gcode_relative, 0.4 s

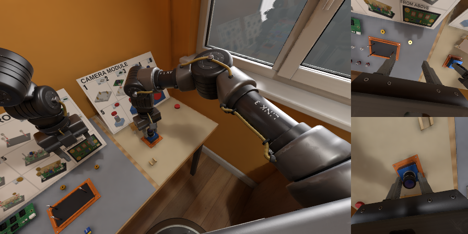R 552 29 56, 0 0 -100, -46 89 0, 42. L 429 260 172, 0 0 -100, 60 -80 0, 70. Base. Camera 129 -15 590, 68 -13 -73, -18 -98 0

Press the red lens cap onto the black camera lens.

T1 G91 G1 X0.0 Y-0.8 Z6.8 A0.0 B0.0 C0.0 S48.0
